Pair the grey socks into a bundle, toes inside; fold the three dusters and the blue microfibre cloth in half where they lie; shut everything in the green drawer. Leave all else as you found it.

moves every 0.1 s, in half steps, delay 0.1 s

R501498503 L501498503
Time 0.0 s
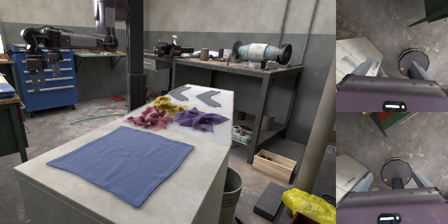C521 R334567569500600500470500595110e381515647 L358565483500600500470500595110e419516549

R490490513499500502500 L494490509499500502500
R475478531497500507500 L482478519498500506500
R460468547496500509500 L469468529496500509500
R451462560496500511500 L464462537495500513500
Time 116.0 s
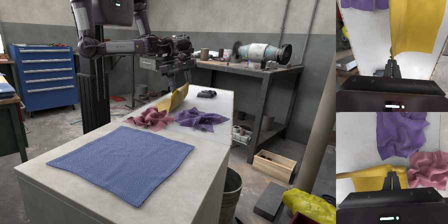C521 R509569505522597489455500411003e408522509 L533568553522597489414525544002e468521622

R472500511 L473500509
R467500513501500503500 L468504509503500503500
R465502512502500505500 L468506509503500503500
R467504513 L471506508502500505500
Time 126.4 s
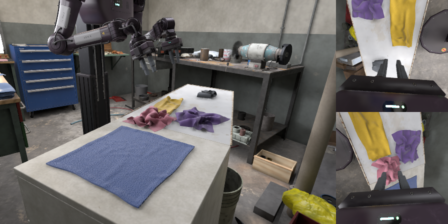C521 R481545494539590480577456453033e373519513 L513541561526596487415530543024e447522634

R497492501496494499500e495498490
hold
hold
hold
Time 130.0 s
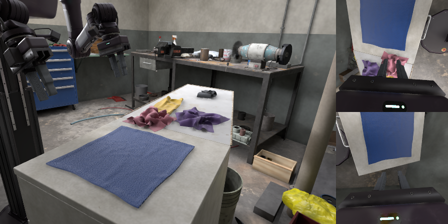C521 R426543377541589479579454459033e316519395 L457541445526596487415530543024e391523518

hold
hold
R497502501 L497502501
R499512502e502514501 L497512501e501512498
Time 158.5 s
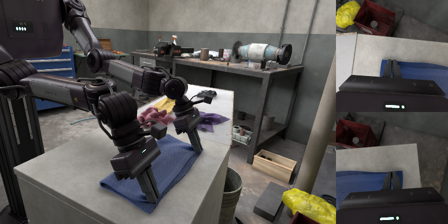C521 R494592346539590480454500411004e393537398 L527592402539590479453500412004e433530464

R499500502500502500524 L497500501500500500524
hold
hold
R497500501
hold
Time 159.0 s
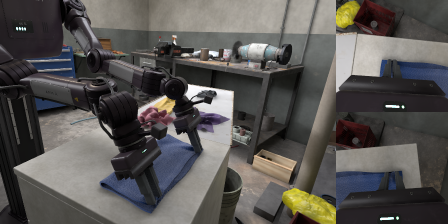C521 R494592346538590480453500412024e393537398 L527592402538590479453500411007e433530464

hold
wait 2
R496498499 L499500504
R494498498 L500500506
R493500495 L501498509
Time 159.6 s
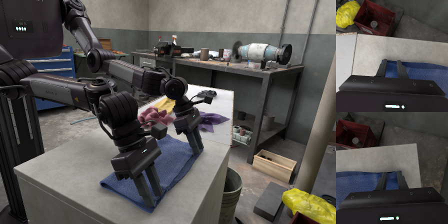C521 R494592346538590480453500412028e393537398 L527592402538590479453500412028e433530464

R495500491 L501500513
R493498491 L503500514
R493498491 L504498512
R495494496 L501494509
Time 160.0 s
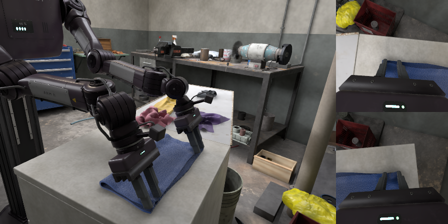C521 R493592345538590480453500412028e393537397 L528592403538590479453499412028e433531465

R495484502500500500497 L495486507
R490472505500500500496 L491472507
R487460506498500499490 L486458508
R484454509 L483452511
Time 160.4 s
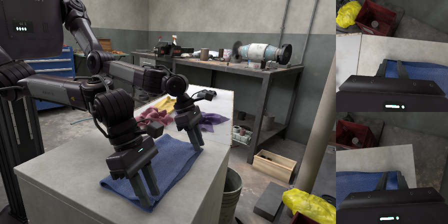C521 R492588344539590480453500412027e391539397 L528588405538590479453500412028e431534466

R481454510500500500506 L481454510
R479460511 L479460511
R477466515 L473466513
R472468521 L467470517
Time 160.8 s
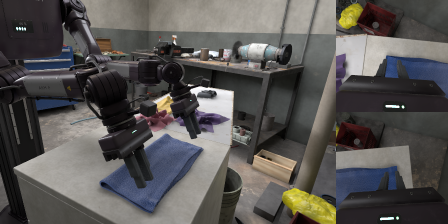C521 R488579347539590480453500412018e388542397 L523579407539590479453500412028e428538469

R467470530 L461470523
R462472537 L455472527
R458474542 L450474530
R453476544 L445474532
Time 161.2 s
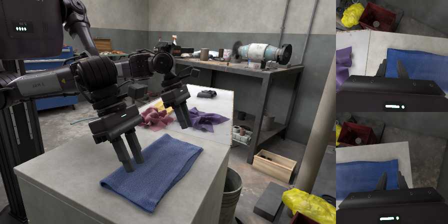C521 R481573354539590479453500412027e381547395 L515573412539590479453500412028e424545477

R451478549 L439476534
R461484540 L450484528
R481492521 L475494514
R496498505
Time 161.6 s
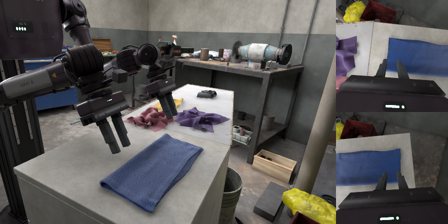C521 R472569362539590479453500412027e374549390 L504569418539590479453500412028e422549485

hold
L500498500
hold
hold
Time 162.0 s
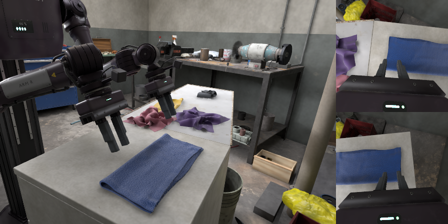C521 R472569363539590480453500412027e374549390 L504569418538590479453500412028e422549485

R497496501 L497496501
hold
R497498501
hold
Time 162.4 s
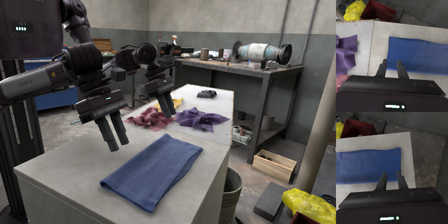C521 R472568363539590480453500412027e374549389 L504569418538590479453500411028e422549485

hold
L497496501
R497490501e507490505 L497490501e506488491
R497478501e507478505 L499478502e506476491
R498466499e507466505 L497466501e502464494
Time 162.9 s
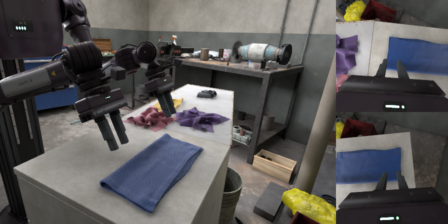C521 R472567363539590480453500412027e374549389 L504567418538590480453500412028e422548485

R497456501e506458502 L497456501e503458497
R497446501e506454496 L497446501e508454497
R497450501e507456498 L499450502e506454496
R499454502e507456503 L499454502e504456495
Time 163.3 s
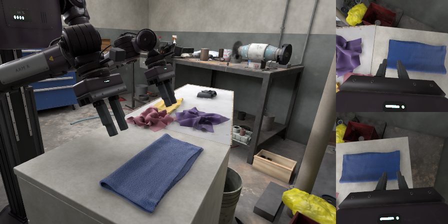C521 R472557363539590479453500412027e374540388 L504557418539590479453500412028e423540485

R499456502e505458504 L497458501e502456494
R497458501e504458506 L497458501e502458494
R497458501e504460506 L497460501e501458496
R497458501e504460506 L497460501e500458496
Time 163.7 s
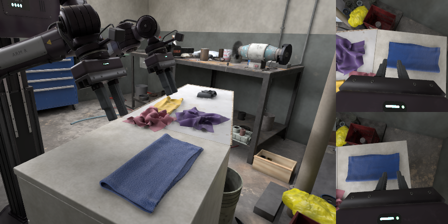C521 R472548363539590480453500412027e374531388 L504548418538590480453500411028e424531485

R497458501e506458507 L497460501e502458494
R497460501e506458507 L497460501e502458494
R497460501e506460507 L499460502e502458494
R497460501e503460508 L499460502e502458494
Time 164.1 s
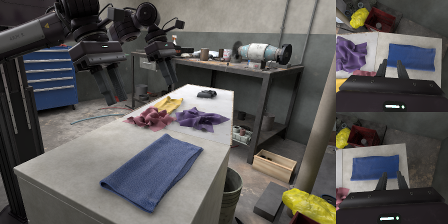C521 R472539363539590480453500412027e374522388 L504539418538590480453500411028e424522485

R497466501e504462512 L497466501e496460494
R497478501e503468519 L497478501e494468493
Re503486514
L497498501
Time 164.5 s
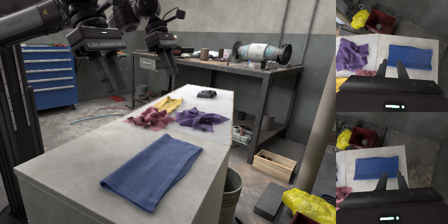C521 R472533363539590480453500412027e374514389 L504533418538590480454500411028e423514485

hold
hold
hold
B500501500
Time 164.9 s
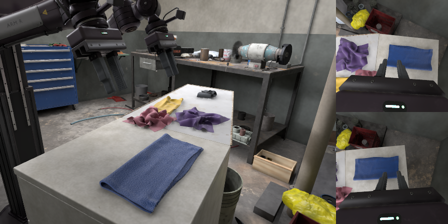C521 R472534363539590480453500412027e374514389 L504534418538590479453500412028e422514485

B500508500
B500519499
B499531498
B499541498
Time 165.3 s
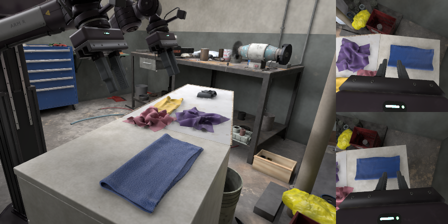C521 R473534366539590480453501412027e375514393 L505533421539590480453500412028e424514488

B499549498
B500554498
B499557498
B499558498
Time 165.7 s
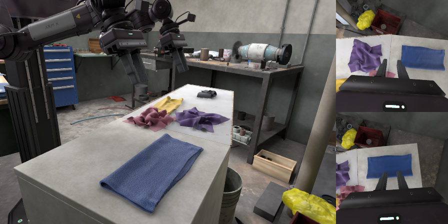C521 R483533387538590479452500412027e384514411 L516534442538590479453500412028e433514506

B499556497
B500552497
B500545498
B499536499
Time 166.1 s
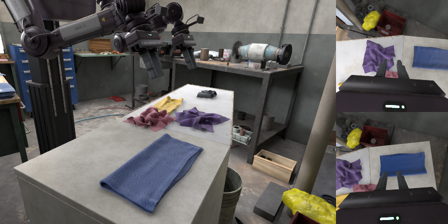C521 R493533408538590479452500412027e394514433 L526534463538590479452499412028e444514528

B499525499
B500514499
hold
hold
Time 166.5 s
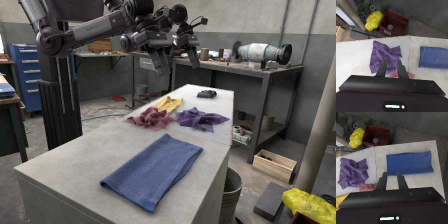C521 R497533416538590479451500413027e399514444 L530534471538590478452499412028e450514538

hold
hold
hold
hold
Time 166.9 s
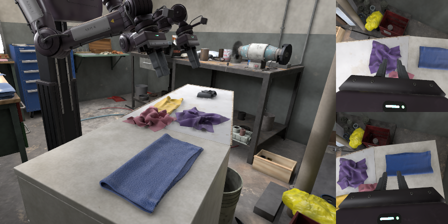C521 R497534415538590479451500413027e399514444 L530534470538590479452500412028e450514538

hold
Le499502502
hold
Le498502506
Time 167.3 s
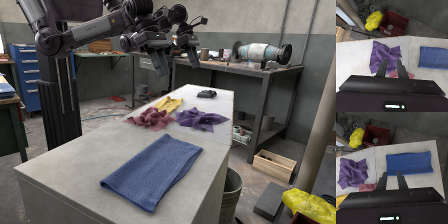C521 R497534415538590479451500413027e399514444 L530534470538590479452500412028e450514539

hold
Re494504504
hold
Re490506505
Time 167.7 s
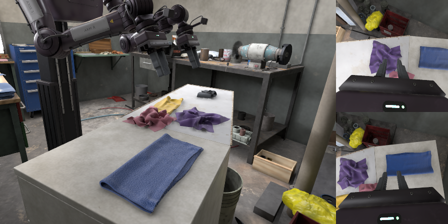C521 R497534415538590479452500413027e398515444 L530534470538590479452500412028e449515541

hold
Re490506505
hold
R485506511502500501500 L484506509501500503500
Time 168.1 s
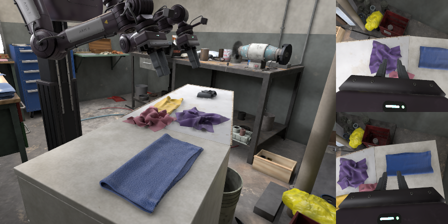C521 R497534415538590479451500413027e395516444 L530534470538590479452500412028e449515540

R465520529502500505500e472512506 L460518519502500505500
R452526539503500508500e459516505 L446526528504500506500
R450526540503498508500e463514507 L443528529503500508500
R450528540503498508500e467510507 L443528529503498508500
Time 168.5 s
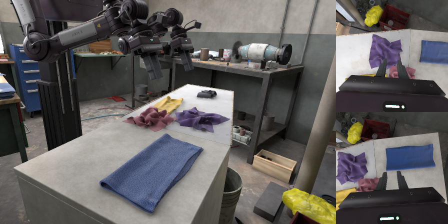C521 R490538421534592481451500413027e389519444 L522538474535592481452500412028e446517545

R452530539505500509500e468508505 L444530527505498509500
R452530539505500509500 L447530526505500509500
R452530539505500509500 L446530528503500508500
R452528539505500509500 L444528527503500508500e462512530
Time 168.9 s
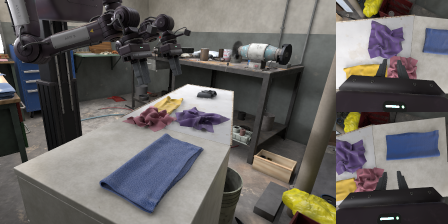C521 R479545430529594484452500412027e380521445 L510545481529594484452500412028e441520553

R450528540503498508500 L442528527505500509500e459510527
R450528540503498508500 L443530529505500509500e462508526
R452528539505500509500 L443530529505500509500e464506527
R452530539505500509500 L444528527503500508500e468504526
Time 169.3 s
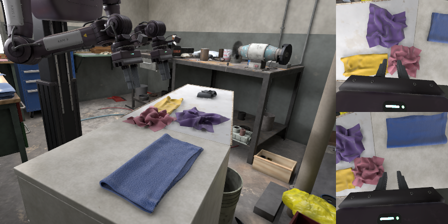C521 R469551439523596487453500412027e371522445 L497552487523596487452500412028e432522561

R452530539503500508500e464502510 L447528526503500508500e470502527
R452528539503500508500 L446530528505500509500
R452528539503500508500 L444530527505498509500
R452530541505500509500 L444530527503498508500
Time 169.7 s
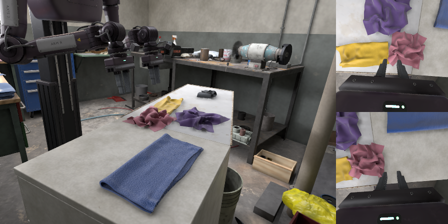C521 R459558448517598490452500412027e363522447 L486558493517598491453500412028e425523568

R452528541505498509500 L444528527503500508500
R463520528 L460520521503500508500
R482508512501500503500 L481508510
hold
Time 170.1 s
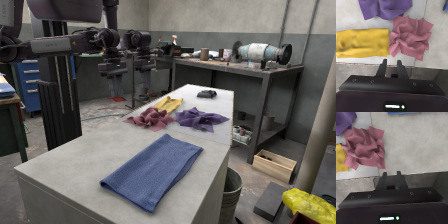C521 R450563455513599493453500412027e356522447 L476563498512599493453500412028e419522574

L500500500
hold
hold
R497498501
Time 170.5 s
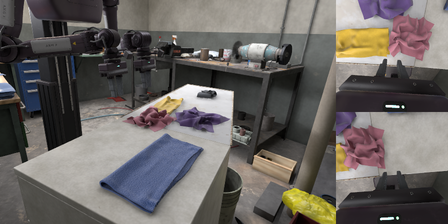C521 R451563455512599493453500412027e356522448 L476564498512599493453500412028e419522574

R498500499 L498500499
L498502499
hold
hold
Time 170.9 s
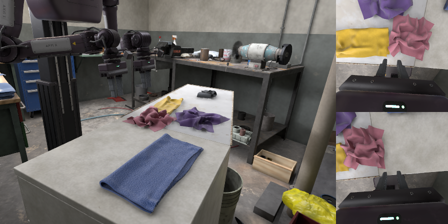C521 R450563455512599493453500412027e356522448 L476564498512599493453500412028e419522574

R499500502500498500497 L497498501500502500496
R502502505499486502500 L498500499500514500500
R505504509499472502500 L499502497503528499500
R505504509499466502500 L500506496504534500500
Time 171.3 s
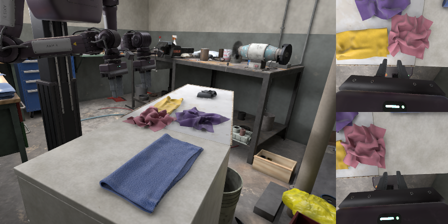C521 R451564456512599494460499408024e357522448 L476564498511599493447500415025e418522574

R505506510499466504500 L500506496504534501500
R505508510499466504500 L499506497502534501500
R505508509499466504500 L499508497502534501500
R503508510499466502500 L499508497504534501500
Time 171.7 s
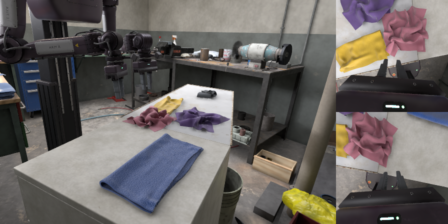C521 R453566457511599496485498401024e358523452 L476566497509599493426502432024e416523571

R503510508499468502500 L497510497504534501500
R503512508499468504500 L499510497503532499500
R503512508499466504500 L499512497503532499500
R504514506499466502500 L499514497504534501500
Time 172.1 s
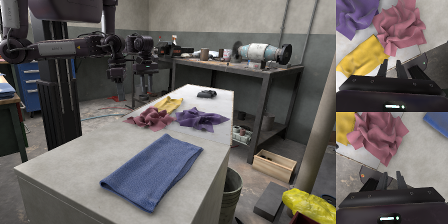C521 R454568459509600498511497401024e359523456 L476568496507600493411503454024e414523568

R503516508499466502500 L499514497504534501500
R502514507499466504500 L499514497502534501500
R502514505499468504500 L499514497502534501500
R502516505499468502500 L498516499504532501500
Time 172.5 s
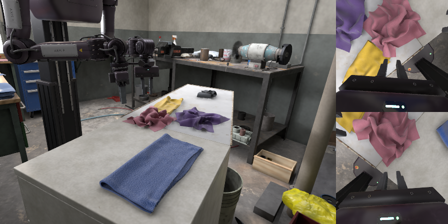C521 R455572460506600499537497407024e361523458 L477572495504600494402503479024e413523565

R502518505499466502500 L500516500504532500500
R502518505499466504500 L498516499503534499500
R502516505499466504500 L498518499502534501500
R500516504499466502500 L498518499504534501500
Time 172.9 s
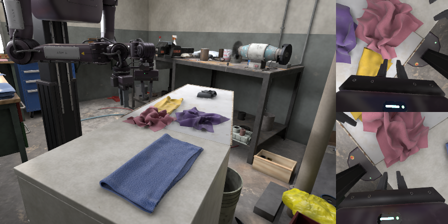C521 R456576461504600500559498420024e363523460 L477576495503600496400503505024e414523564

R501518503499466502500 L498518499504534501500
R501520503499468504500 L498518499502534501500
R499520502499468504500 L498518499502532501500
R499520504499466502500 L499520502504532501500
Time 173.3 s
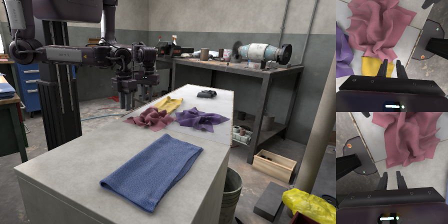C521 R456580462501600500578499437024e365524460 L477580495501600498405501530024e415523562

R499520504499468502500 L499520502504532500500
R499522502499482502500 L497522501503520499500
R499524502 L498526499
R499526502 L500526500
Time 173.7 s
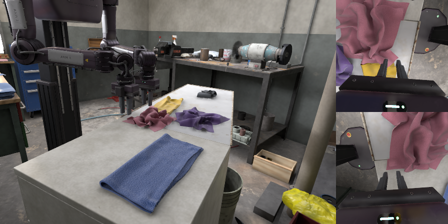C521 R457585462500600500588500453024e367524459 L477585495500600500412500547024e417524562

R497526501 L499526502
R498524499 L497524501
R500520500 L497520501
R499518502 L497518501
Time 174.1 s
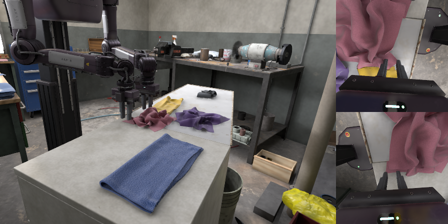C521 R457591463500600500588500453024e367524458 L477591495501600500412500547024e419524563

R499516502 L498516499
R497514501 L498512499
R497508501 L500508500
hold
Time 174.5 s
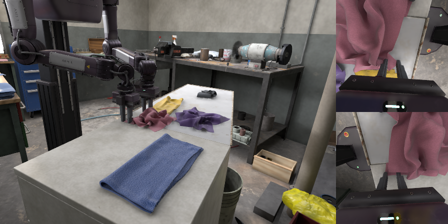C521 R457594463500600500588500453024e368524457 L477594495501600500412500547024e420523563

L497504501
hold
hold
R497504501500498500497 L497504501499500502497
hold
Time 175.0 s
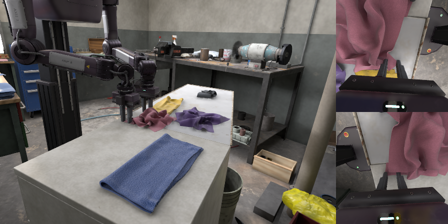C521 R457594463500600500588500453024e368523457 L477594495501600500412501547024e420523563

hold
R497504501502500501497
L497504501500500500497
R496504500499500502497
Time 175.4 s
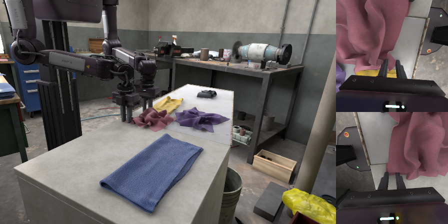C521 R457594463500600500588500453019e368524458 L477594494501600500412501547019e420523563

L497504503502500501497
R496504500500500500497
L497504503499500502497
R496504500500500500497
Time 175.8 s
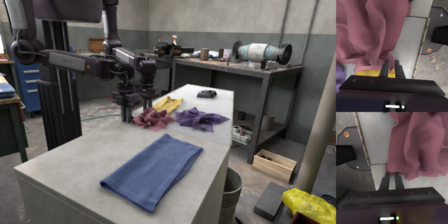C521 R457594463500600500588500453014e368524458 L477594494501600500412501547013e421523563

L497504503500500500497
R496504500499500502497
L497504501501500503497
R498504499500502500497
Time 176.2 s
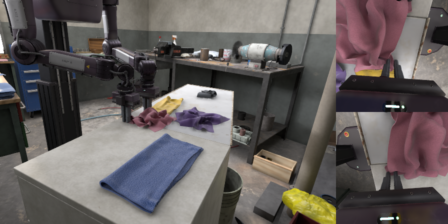C521 R457594463500600500588500453009e368524458 L477594495501600499412501547005e420523563

L495504502500500500497
R496504500500500500497 L495504502500500500500
hold
L497504501
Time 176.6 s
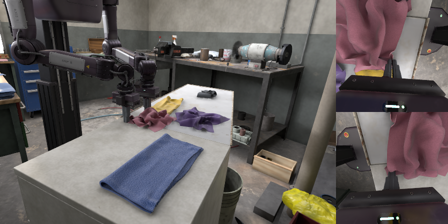C521 R457594463501600500588499453000e368524458 L477594495501600500412501547003e420523563

hold
L497504501500500500507
hold
hold
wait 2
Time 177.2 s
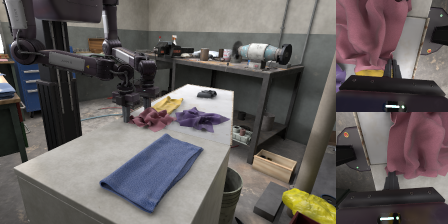C521 R457594463501600500588499453000e368524457 L477594494501600500412501547003e420523563

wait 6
R484504481 L497494503502508501500
R475504460 L495484502502514501500
R471504454 L496478499500516500500
R471504459 L496480499500518500500
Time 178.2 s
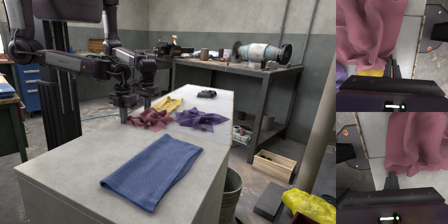C521 R454594458501600500588499453000e366524457 L476592495501600500415500553003e420524563

R474504462 L496482499500518500500
R479504466 L496484500500516500500
R481504471 L497486501500516500500
R483504476 L498490499500518500500
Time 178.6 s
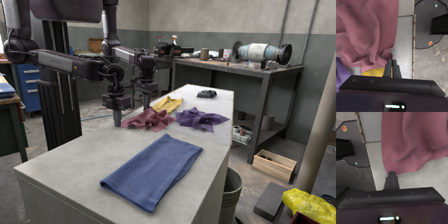C521 R450594450501600500588499453000e362523458 L476588495501600500423500564003e419524563

R487502484 L498494499500518500500
R489502489 L498494499500516500500
R491498494
R494494498 L499498502500502500500
